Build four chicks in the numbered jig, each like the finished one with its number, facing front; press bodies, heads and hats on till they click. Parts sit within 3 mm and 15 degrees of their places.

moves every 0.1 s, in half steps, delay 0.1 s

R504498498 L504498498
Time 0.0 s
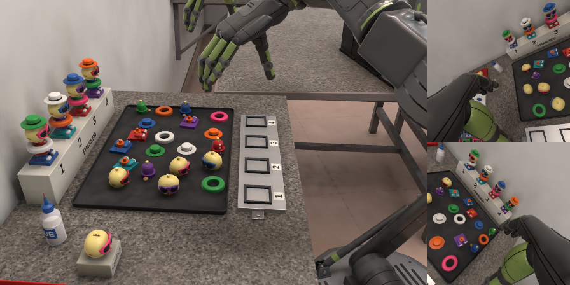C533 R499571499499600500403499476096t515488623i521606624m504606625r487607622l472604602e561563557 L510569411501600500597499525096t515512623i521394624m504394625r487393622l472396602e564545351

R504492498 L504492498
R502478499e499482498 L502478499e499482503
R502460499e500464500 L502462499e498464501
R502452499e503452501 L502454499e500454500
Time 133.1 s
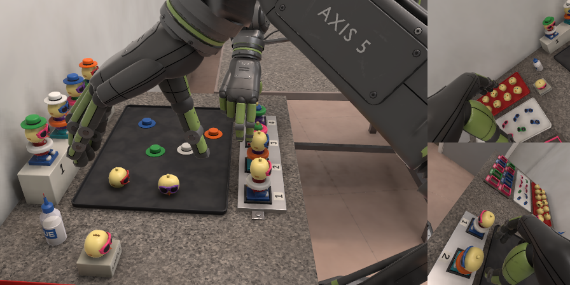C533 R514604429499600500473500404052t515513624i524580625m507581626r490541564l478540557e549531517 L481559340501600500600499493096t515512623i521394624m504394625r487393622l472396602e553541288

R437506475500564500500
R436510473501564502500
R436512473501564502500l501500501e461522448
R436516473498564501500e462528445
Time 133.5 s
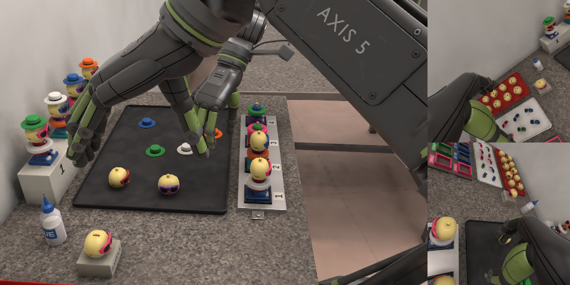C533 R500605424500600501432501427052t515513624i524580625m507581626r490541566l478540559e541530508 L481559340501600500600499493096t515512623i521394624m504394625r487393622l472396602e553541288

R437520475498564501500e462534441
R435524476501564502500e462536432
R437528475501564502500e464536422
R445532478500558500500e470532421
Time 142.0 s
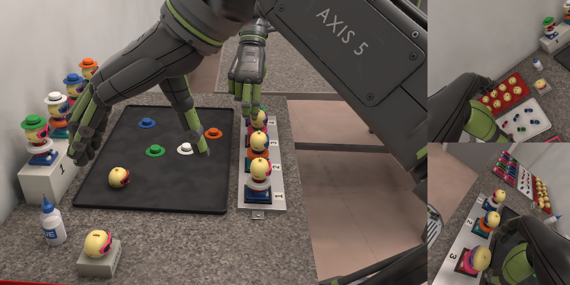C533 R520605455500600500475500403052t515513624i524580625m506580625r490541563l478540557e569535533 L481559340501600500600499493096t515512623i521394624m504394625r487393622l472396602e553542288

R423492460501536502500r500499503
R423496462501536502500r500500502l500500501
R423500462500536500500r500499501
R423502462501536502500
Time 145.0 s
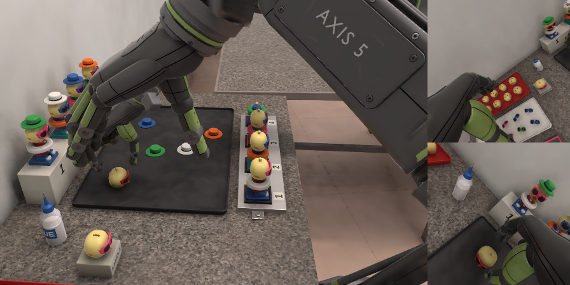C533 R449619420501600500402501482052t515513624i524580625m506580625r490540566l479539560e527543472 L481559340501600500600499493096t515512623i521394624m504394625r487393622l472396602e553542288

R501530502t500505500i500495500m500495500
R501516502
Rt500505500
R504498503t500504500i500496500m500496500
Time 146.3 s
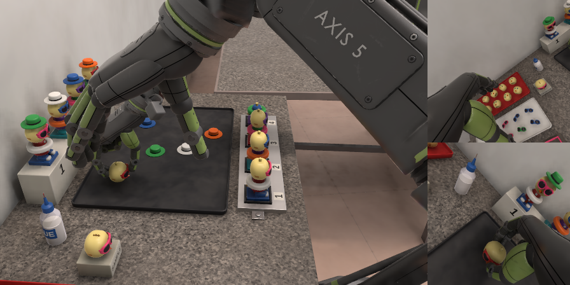C533 R450620421500600500402501482035t515521624i524573625m506572625r490540564l479539557e527544474 L481559340501600500600499493096t515512623i521394624m504394625r487393622l472396602e553542288

R567450554t502527493i499485497r500500497
R571460559t503530491i498484496m499485495r500500497
R576470561t503531490r500500497l500500498
R576478561l500500498
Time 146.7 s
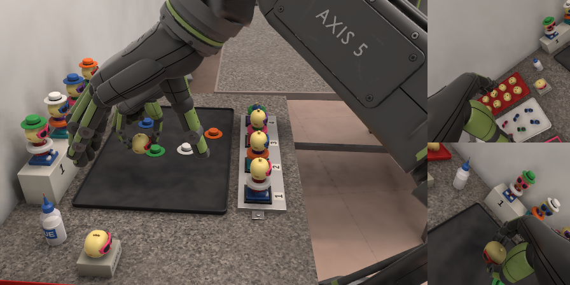C533 R463610432500600500402500482035t515521624i524572625m506571625r490540561l479540555e532534492 L481559340501600500600499493096t515512623i521394624m504394625r487393622l472396602e553542288

R577482562r500501497l500500498
R579486562e551478573
R580488563
R578490564r499501499l500501499
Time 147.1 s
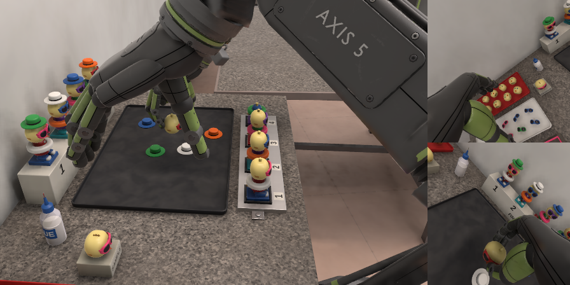C533 R479606444500600500402500482035t515522624i524572625m506571625r491541557l479540552e542530510 L481559340501600500600499493096t515512623i521394624m504394625r487393622l472396602e553542288

R577492562
R577496562
R577496562r500502499l500501499
R579496562e584506559
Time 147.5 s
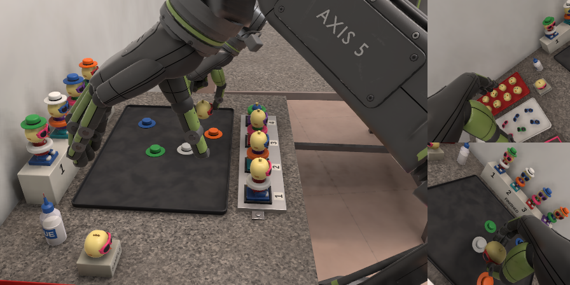C533 R496604458500600500402500482035t515522624i524572625m506571625r490541557l479541551e557530525 L481559340501600500600499493096t515512623i521394624m504394625r487393622l472396602e553542288

R579498562
R576500561500498500500e603534552
R576502561
R575500559
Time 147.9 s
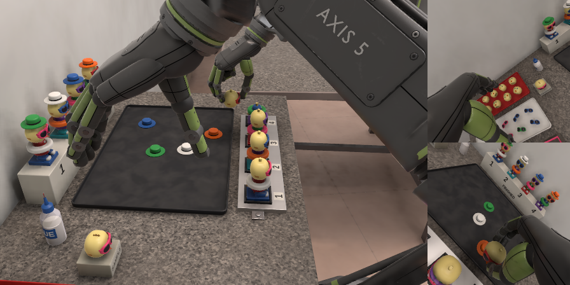C533 R512604471500600500402500482035t515522624i524572625m506571625r490543556l478542551e577534537 L481559340501600500600499493096t515512623i521394624m504394625r487393622l472396602e553542288

R567500550
R552500539
R529500524
hold
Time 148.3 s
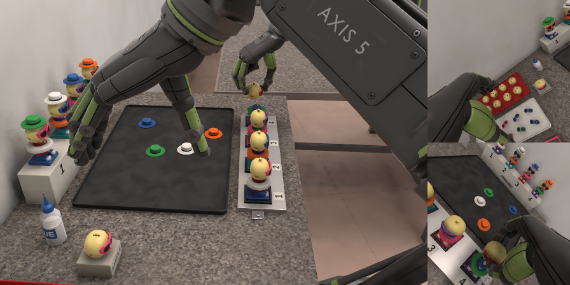C533 R526605482500600500402499481035t515522624i524572625m506571625r490543556l478542551e601542543 L481559341501600500600499493096t515512623i521394624m504394625r487393622l472396602e553542288

hold
hold
R502498499
hold
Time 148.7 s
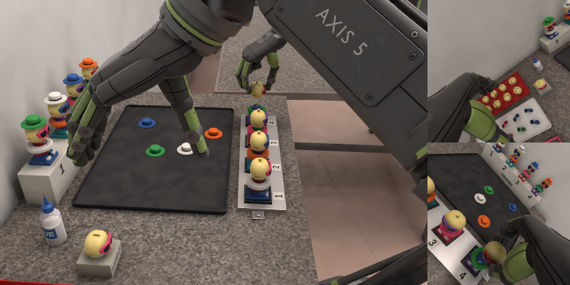C533 R527605483500600500402500481035t515522624i524572625m506571625r490543556l478542551e603542543 L481559340501600500600499493096t515512623i521394624m504394625r487393622l472396602e553542288

hold
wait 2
R506506499500506500500
R508516498500512500500
R505518497
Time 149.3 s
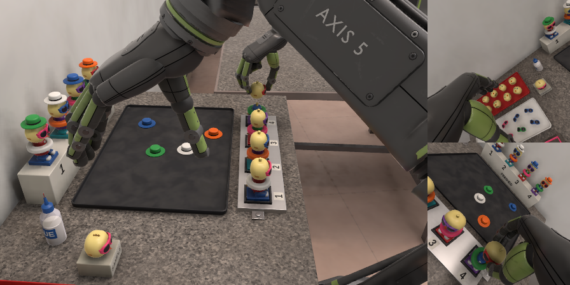C533 R528606483500600500401500483035t515522624i524572625m506571625r490543556l478542551e603542543 L481559340501600500600499493096t515512623i521394624m504394625r487393622l472396602e553542288

R504516498
R503514501
R503514501
hold
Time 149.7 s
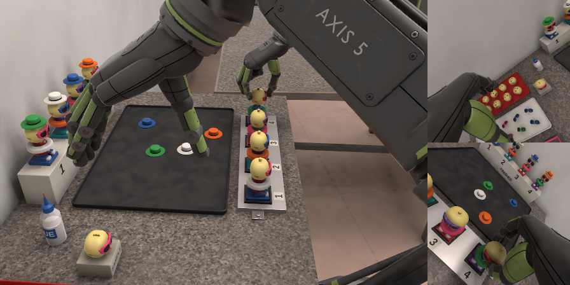C533 R528610483500600500401500487035t515522624i524572625m506571625r490543556l478542551e601542543 L481559340501600500600499493096t515512623i521394624m504394625r487393622l472396602e553542288

hold
R502498499t502530491
hold
hold
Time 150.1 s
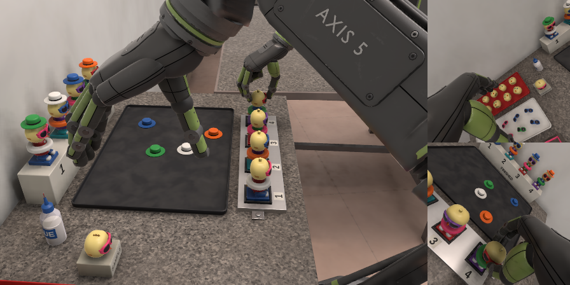C533 R528611483500600500401500487035t515522624i524572625m506571625r490543556l478542551e601543543 L481559340501600500600499493096t515512623i521394624m504394625r487393622l472396602e553542288

R502504499
R502512499
R503514501
R503518501
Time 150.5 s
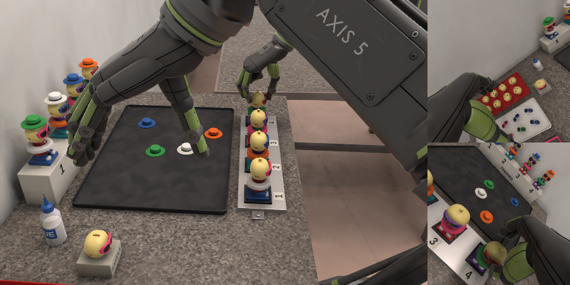C533 R528612483500600500401500486035t514521624i524572625m506571625r490543556l478542551e600543543 L481559340501600500600499493096t515512623i521394624m504394625r487393622l472396602e553542288

hold
Rt504531490
R503508501
R503500501
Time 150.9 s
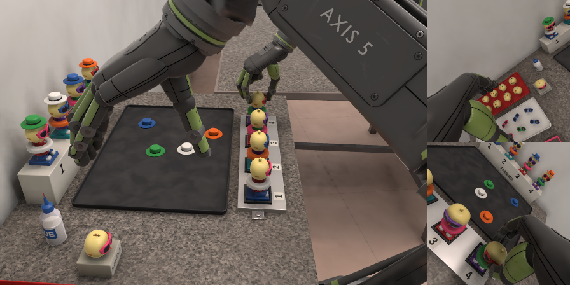C533 R528612483499600500401499487035t513521624i523572625m506571625r490543556l478542551e600543543 L482559340501600500600499493096t515512623i521394624m504394625r487393622l472396602e553542288

R503494501
R503492501500500500500
hold
R504494498
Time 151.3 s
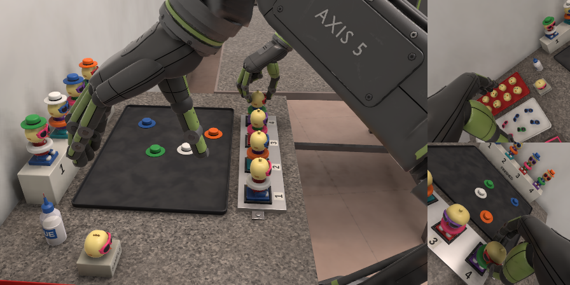C533 R528611483500600500401500487035t514521624i524572625m506571625r490543556l478542551e601543543 L481559340501600500600499493096t515512623i521394624m504394625r487393622l472396602e553542288

hold
hold
hold
R500500500
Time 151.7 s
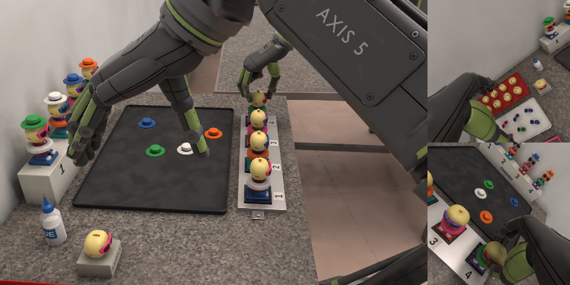C533 R528611483500600500401500487035t514521624i524572625m506571625r490543556l478542551e601543543 L481559340501600500600499493096t515512623i521394624m504394625r487393622l472396602e553542288

R500502500t503524494i499488498m500489497
R502502499t501508499i500496500m500496499
R502502499t500499500i500501500m500501500
R502500499t500497500i500503500m500503500
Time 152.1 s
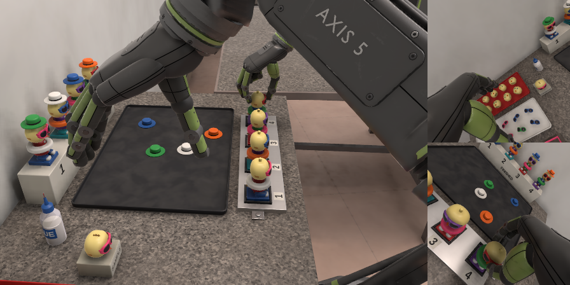C533 R528611483500600500401500487036t514520624i524572626m506571625r490543556l478542551e600543543 L481559340501600500600499493096t515512623i521394624m504394625r487393622l472396602e553542288

Rt500496500i500505500m500505500
R502496499t501492500i500509500m500509500r500498504l500499504
R502488499t501494500i500505500m500506500r500499504l500499503
R499466498t501497500r500498507l501498506
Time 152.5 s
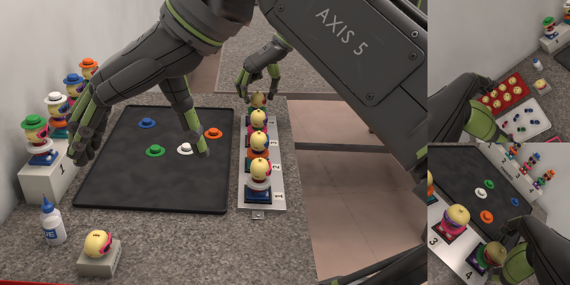C533 R528611483500600500401500487049t514514624i524579626m506579625r490542558l478541552e600543543 L481559340501600500600499493096t515512623i521394624m504394625r487393622l472396602e553542288

R490446494t501507500i500495500m500495500r500499507l501498506
R461448479t500507500
R429462464500498500500t500506500i500495500e404476485
R410480453t500504500i500495500m500495500
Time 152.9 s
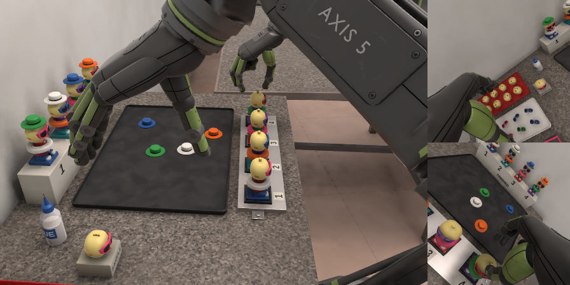C533 R522602480500600500401500487042t515518624i524576626m506576625r490540565l479539559e597540542 L482559341501600500600499493096t515512623i521394624m504394625r487393622l472396602e553542288

R409496451500498500500t500504500i500495500
R410506453t500502500i500498500m500499500
R410510453500498500500t501511498i499494499m500495499r500500498l500501499
R413516454t500503499i500497499m500498499r500499500l500501500e407494447
